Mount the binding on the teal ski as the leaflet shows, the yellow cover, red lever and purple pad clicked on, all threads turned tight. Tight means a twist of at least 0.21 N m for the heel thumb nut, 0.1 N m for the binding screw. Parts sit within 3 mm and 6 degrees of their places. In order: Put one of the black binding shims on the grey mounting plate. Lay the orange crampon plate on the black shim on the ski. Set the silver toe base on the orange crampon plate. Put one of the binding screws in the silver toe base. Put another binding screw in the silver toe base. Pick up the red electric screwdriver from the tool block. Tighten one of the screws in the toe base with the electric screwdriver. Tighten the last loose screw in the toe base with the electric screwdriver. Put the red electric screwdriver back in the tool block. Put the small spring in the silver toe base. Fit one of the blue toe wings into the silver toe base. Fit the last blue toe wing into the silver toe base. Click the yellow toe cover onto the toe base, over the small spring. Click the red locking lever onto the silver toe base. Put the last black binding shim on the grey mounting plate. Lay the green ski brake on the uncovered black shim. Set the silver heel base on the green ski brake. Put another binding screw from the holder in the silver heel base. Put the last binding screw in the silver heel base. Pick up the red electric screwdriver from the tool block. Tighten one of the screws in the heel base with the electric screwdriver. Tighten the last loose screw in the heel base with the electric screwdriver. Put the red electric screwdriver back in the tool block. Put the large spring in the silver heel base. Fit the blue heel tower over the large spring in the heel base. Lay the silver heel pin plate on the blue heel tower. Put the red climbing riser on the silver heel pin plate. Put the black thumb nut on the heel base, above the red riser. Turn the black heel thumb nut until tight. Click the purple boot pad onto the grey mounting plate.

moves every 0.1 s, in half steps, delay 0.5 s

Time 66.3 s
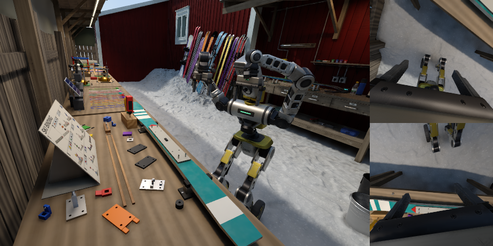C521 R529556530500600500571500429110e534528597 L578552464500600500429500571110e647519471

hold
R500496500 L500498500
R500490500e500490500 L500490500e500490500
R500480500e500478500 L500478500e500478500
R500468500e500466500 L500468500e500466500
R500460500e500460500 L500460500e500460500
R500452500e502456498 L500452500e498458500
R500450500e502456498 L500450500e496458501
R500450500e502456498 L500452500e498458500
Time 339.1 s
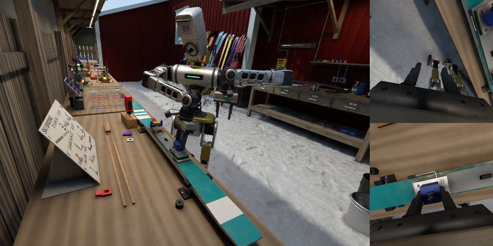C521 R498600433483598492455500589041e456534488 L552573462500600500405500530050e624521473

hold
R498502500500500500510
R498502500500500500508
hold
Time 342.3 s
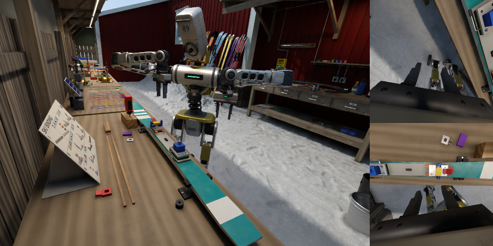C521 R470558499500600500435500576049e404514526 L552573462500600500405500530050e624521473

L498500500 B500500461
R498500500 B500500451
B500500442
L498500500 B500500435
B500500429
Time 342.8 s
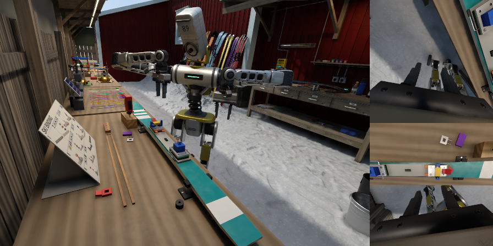C521 R469558500500600500436500577049e403515528 L550573462500600500405500532050e622521471

R500500502 B500500424
B500500421
B500500420
B500500421
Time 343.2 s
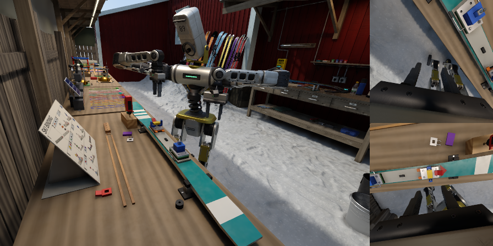C521 R461558508500600500447500585049e401515546 L537573459500600500411500545050e609521458

B500500424
B500500429
B500500435
B500500442
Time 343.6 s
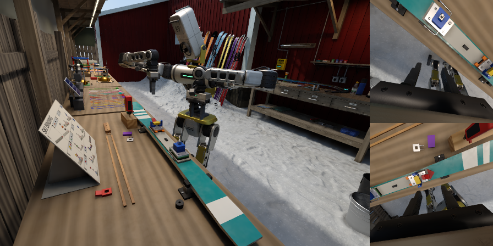C521 R452558524500600500468500595049e402515573 L515573459500600500423500564050e585521441

B500500450
R500500498 B500500460
B500500472
L502500498 B500500484
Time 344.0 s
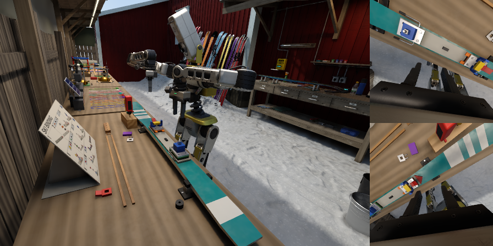C521 R447558543500600500492500600049e411515606 L491573464500600500441500581050e551521429

hold
hold
L492504503500496500500 B500500500
L479510511500490500500
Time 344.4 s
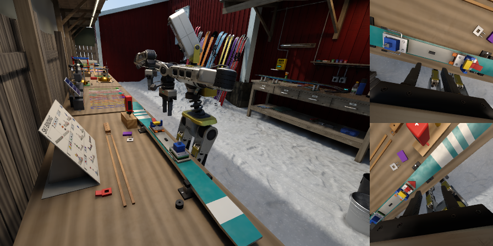C521 R446558553500600500505500600049e417515618 L479573469500600500452500588050e538521427

L462524519500480500500
L447538525500470500500
L431556531500456500500
L420568538500444500500
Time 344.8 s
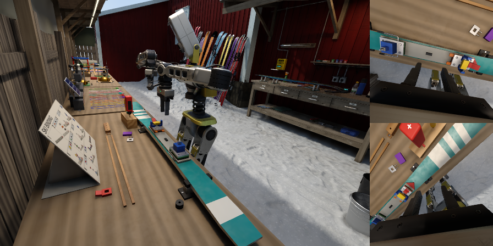C521 R445558555500600500508500600049e419515621 L477573470500600500455500589050e534521427

L415572541500438502500
L413574541500434502500
L413574541500432502500e411528544
L413574541500434502500
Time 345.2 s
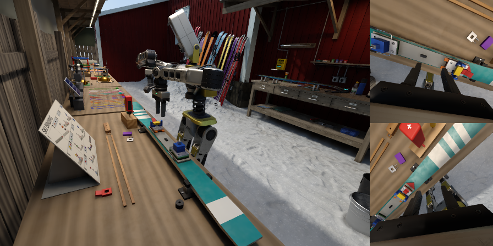C521 R446558555500600500508500600049e419515621 L468579475501600500440500580050e520522429

L413572541500436502500
L415570541500440502500
L424560536500450502500
L437546530500462502500
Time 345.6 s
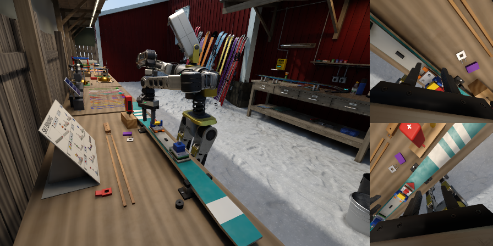C521 R445558555500600500508500600049e419515621 L452593483501600500413501550050e504527434

L454528522500474502500
L472514514500484502500
L487504506
hold
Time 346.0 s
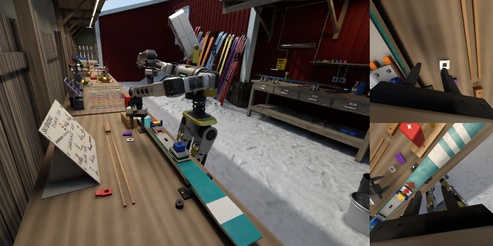C521 R445558555500600500508500600049e419515621 L434608492501600500400501505050e487535447

hold
L500500500
L498502498
L498512496500498500500
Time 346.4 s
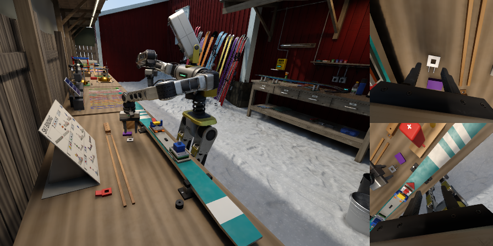C521 R445558555500600500508500600049e419515621 L424615497500600500401500484050e479540455

L498524496500496500500
L498542496500496500500
L498552496498496500500
L500548498
L500534500
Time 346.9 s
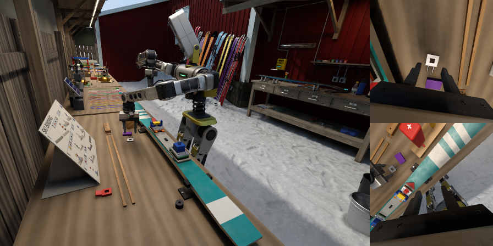C521 R445558555500600500508500600049e419515621 L423616497500600500401500483050e479540456

L500518500
hold
hold
L500500500502500500460
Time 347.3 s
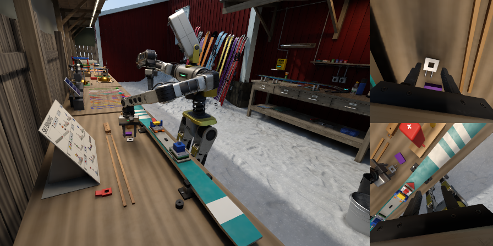C521 R445558555500600500508500600049e419515621 L423624496500600500402500480050e479545458

L500500500500500500460
L500500500500500500460
L500500500500500500490
L500500500500500500490
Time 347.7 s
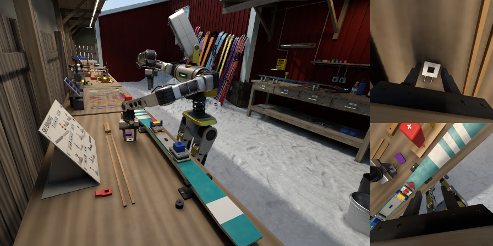C521 R445558555500600500508500600049e419515621 L423628496500600499402500480050e479547459

L500500500500500500490
hold
hold
hold
hold
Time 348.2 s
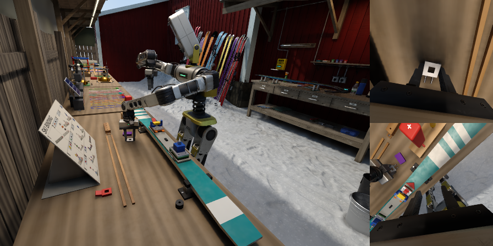C521 R445558555500600500508500600049e419515621 L423628496500600500402500480037e479547459

L502492500
L506482497
L524466481500498500500
L546452462500496500500
L567440443500494500500
L582434431500492498500
L589432426500490498500
L591432426500490498500
L593434424500490498500e609458440
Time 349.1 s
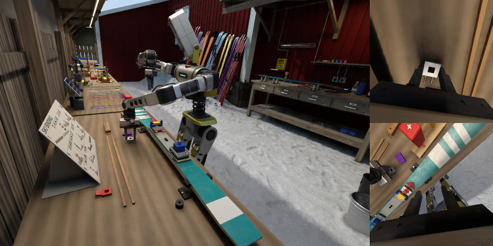C521 R445558555500600500508500600049e419515621 L426623493500600500402499479037e483543452

L593438424500488498500e619460450
L595442421500488498500
L597444421500490498500
L597446421500490498500
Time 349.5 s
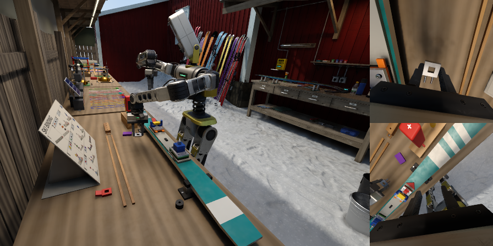C521 R445558555500600500508500600049e419515621 L443609479499600500404499473037e502534435

L598450419500490498500
L598456417500490500500
L598464419500492500500
L590480428500492498500
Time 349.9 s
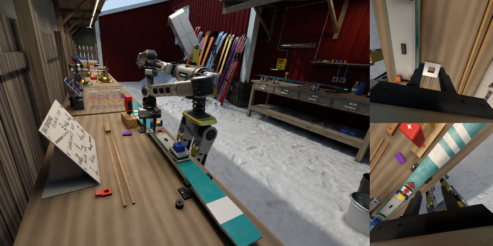C521 R445558555500600500508500600049e419514621 L460598464499600500406499466037e521528428

L573496440
L549508457500496498500
L529514474
L513512488
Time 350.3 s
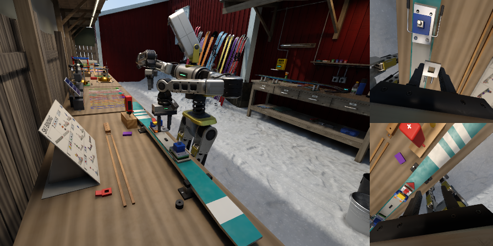C521 R445558555500600500508500600049e419514621 L481587447499600500409499460037e551528427

hold
hold
hold
L498510500
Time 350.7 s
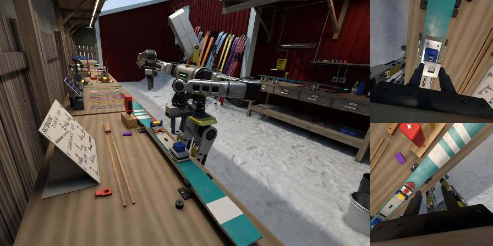C521 R446558555500600500508500600049e419514621 L497585434500600500410500455037e570531433

L498520502
L500528502
L500530500
L500528500
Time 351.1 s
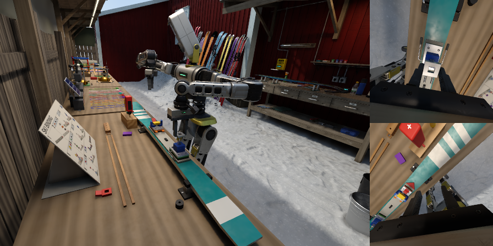C521 R445558555500600500508500600049e419514621 L498587433500600500410500455037e570531433

L500524500
L500524500
L500524500
L500514500
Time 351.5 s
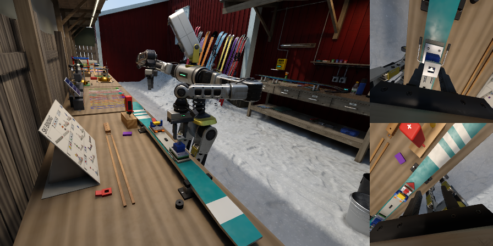C521 R445558555500600500508500600049e419514621 L498592433500600500411500455037e570531433

hold
hold
L500500500500500500510
L500500500500500500508
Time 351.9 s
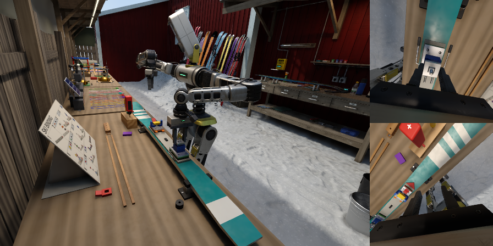C521 R445558555500600500508500600049e419514621 L498597433500600500411500455037e569531433

hold
hold
L500498500
L500492500
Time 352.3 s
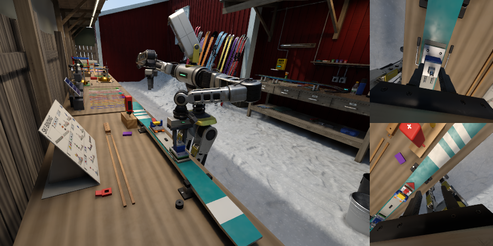C521 R445558555500600500508500600049e419514621 L498598433500600500411500455038e569531433

L498478500500498502500
L498464500500496502500
L480458486506484503500
L445458463513466506500
L414474444515452510500
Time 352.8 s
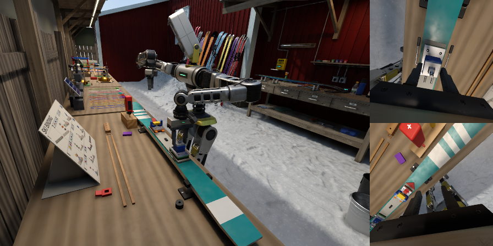C521 R445558555500600500508500600049e419514621 L498597433500600500411500455045e569531433

L401502436516444516500
Re500502500 L399524432516440518500e431492481
L401534432515438520500e433494484
L400536430511436523500e438502488
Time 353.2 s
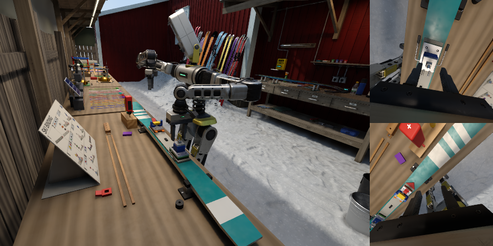C521 R446558555500600500508500600049e419514621 L495590431498600503415499448045e569531433

L404544432509436525500e440510492
L404546432506436528500e441514496
L406548429503436526500
L406550427499438526500
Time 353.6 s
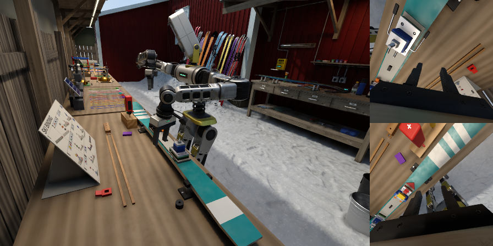C521 R446558555500600500508500600049e419515621 L471591416481597512448500415045e551529427

L408552427497442525500
L417550434495448523500
L432544444494458517500
L450534458494470513500
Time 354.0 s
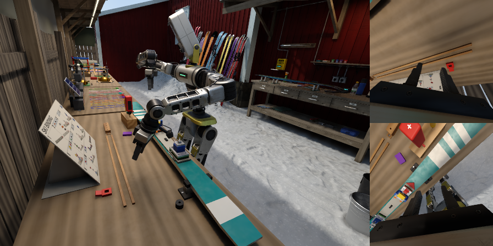C521 R446558555500600500508500600049e419515621 L450601402460592504492501400045e537532426

L468524472495480509500
L484514486497490504500
L495506495
L500502498
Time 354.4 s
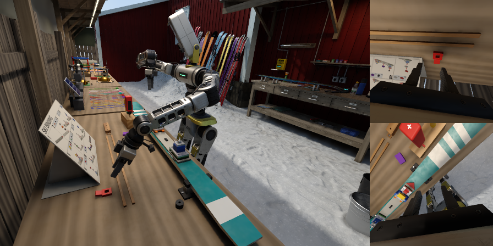C521 R445558555500600500508500600049e419515621 L433611388449584485529501404045e521539429

hold
hold
L500512498500498500500
L501526496
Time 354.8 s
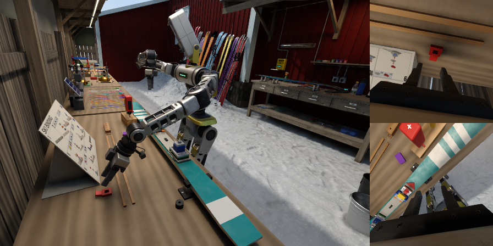C521 R445558555500600500508500600049e419515621 L428614385447582478538500408045e515542431

L502544498500498500500
L502552498
L500546500
L500534500
L500518500
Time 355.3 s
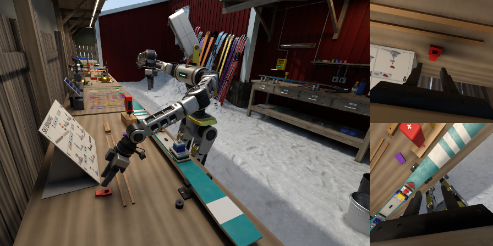C521 R446558555500600500508500600049e419515621 L428615384447582478539500408045e515543431

hold
hold
L500500500500500500460
L500500500500500500460
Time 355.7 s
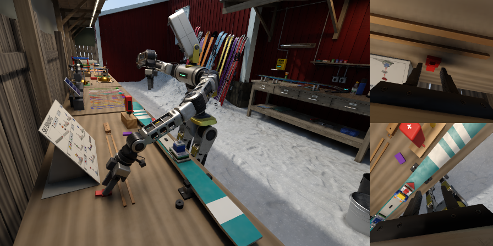C521 R445558555500600500508500600049e419515621 L428624384447582477540500408045e512549433

L500500500500500500467
hold
hold
hold
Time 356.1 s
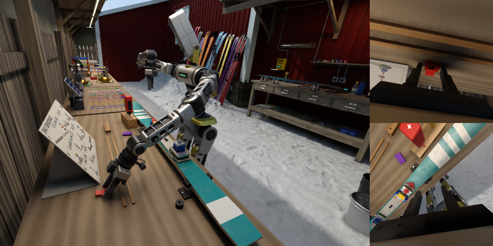C521 R445558555500600500508500600049e419515621 L428627384447582477540500408044e511551434

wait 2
L502490500500498500500
L506478503500494500500
L520466512500486500500
L535462522500478498500
L544460529502472500500
L549458536504466499500e562454482
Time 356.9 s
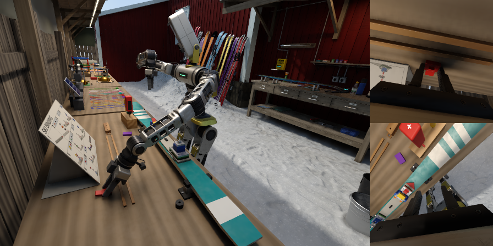C521 R445558555500600500508500600049e419515621 L428627384447582477539500408033e511551434

L557452539502460500500e571476485
L562446540500454500500e565478490
L570440545500446500500
L581436552500438500500
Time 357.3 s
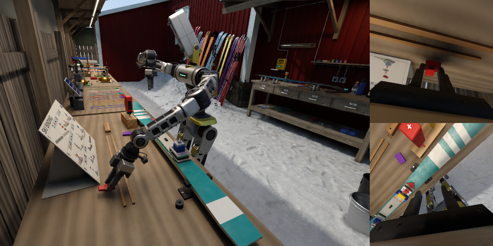C521 R445558555500600500508500600049e419515621 L432620386450582472548499412033e517541430

L588434557500432500500
L590436559500430500500
L593440561500432498500
L595444564500432498500e516484502
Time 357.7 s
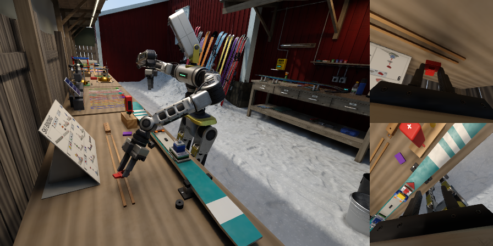C521 R446558555500600500508500600049e419515621 L446609395461582458574500432033e534532426

L600446570502432498500e510480503
L602452572502434498500e510482503
L600466572502440498500
L591482567502448498500
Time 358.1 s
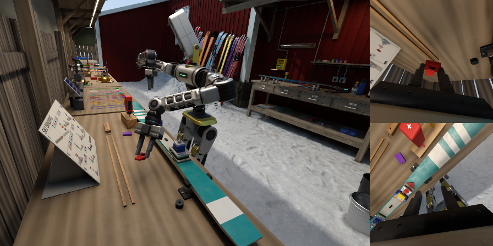C521 R446558555500600500508500600049e419515621 L463597406481582445595501469033e541530426

L569502550501462496500
L540514531501476496500
L520514516502488498500
hold
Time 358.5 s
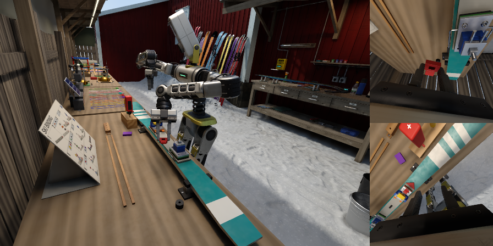C521 R445558555500600500508500600049e419515621 L486584422511582443598501521033e546527427

hold
hold
L498508500
L498518502
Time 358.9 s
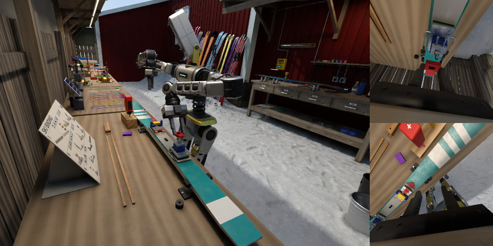C521 R445558555500600500508500600049e419515621 L498585431525582448590500544033e548528427

L500526500
L500530500
L500526500
L500520502
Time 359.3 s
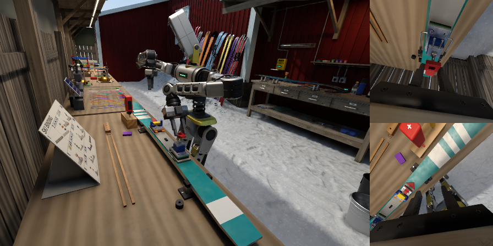C521 R445558555500600500508500600049e419515621 L499585431526582448589500545033e548528427

L500516500
L500516500
L500510500
hold
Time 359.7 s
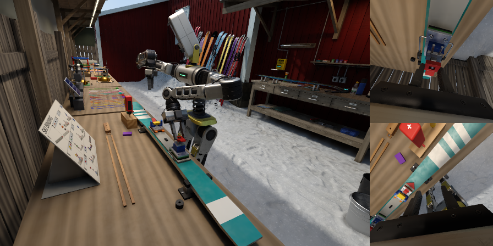C521 R445558555500600500508500600049e419515621 L499591431526582448589500545033e546530427

hold
hold
L500500500500500500510
L500500500500500500508
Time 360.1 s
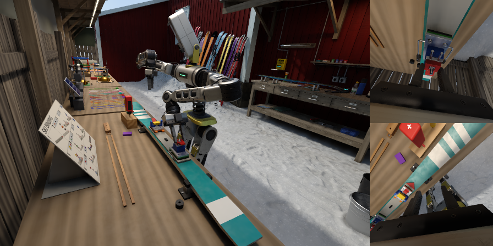C521 R445558555500600500508500600049e419515621 L499594431526582448589500545033e546530426

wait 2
L500498500
L500492500
L500484500
L500466498
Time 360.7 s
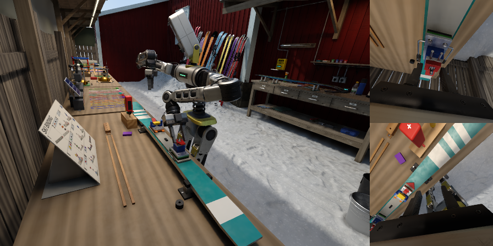C521 R445558555500600500508500600049e419515621 L499594431526582448590500545041e546530426

L501454490502494502500
L506456455511474507500
L509470414518454512500
L509490394520442516500
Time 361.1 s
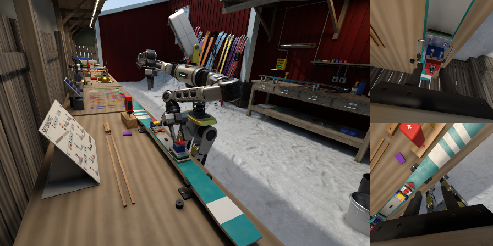C521 R445558555500600500508500600049e419515621 L499593431526582448589500545041e546530426

L506510392518440518500
L505524397517438522500
L505532399513436525500
L503542401510436527500e484500498
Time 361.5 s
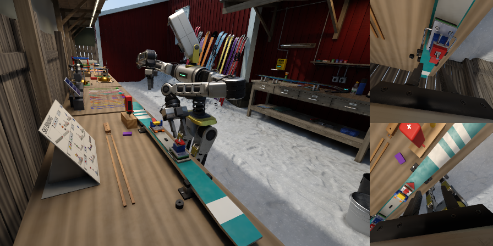C521 R445558555500600500508500600049e419515621 L500584422530586459580500560041e553529428

L500552403508436527500e473500495
L498564405504438528500
L497574412502440528500
L497580428497446525500
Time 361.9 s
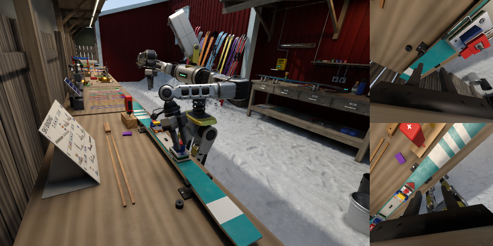C521 R445558555500600500508500600049e419515621 L501587402530594483550499587041e554529428

L497580446497454521500
L498564468496468515500
L498542484497482508500
L497520494
